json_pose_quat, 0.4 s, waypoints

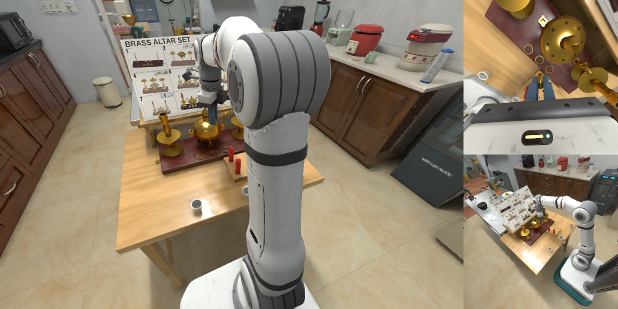R 546 -42 193, 1 1 -100, 73 -68 0, 9. Base. Head -23 43. Camera 0 118 550, 67 -29 -68, -39 -92 0
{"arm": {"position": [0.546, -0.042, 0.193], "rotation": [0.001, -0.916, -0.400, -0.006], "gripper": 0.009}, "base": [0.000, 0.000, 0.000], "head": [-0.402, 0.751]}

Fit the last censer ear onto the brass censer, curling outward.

{"arm": {"position": [0.617, 0.023, 0.199], "rotation": [0.008, -0.795, -0.607, -0.012], "gripper": 0.000}}
